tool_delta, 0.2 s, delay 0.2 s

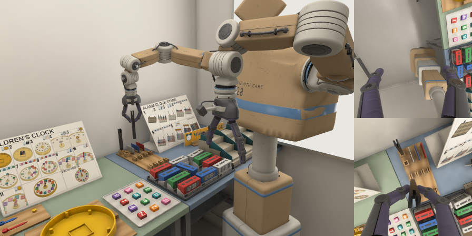R -246 390 1305, -5 98 20, 94 -2 34, 10, tips 0 -13 145, 0 14 146. L 125 298 680, 0 100 0, -49 0 87, 126, tips 0 75 146, 0 -74 147. Base. Camera 636, -1 29 96, 100 3 0

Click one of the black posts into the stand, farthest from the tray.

R500500500500500500490t500519490i500470484 L500500500500500500500 B498516427
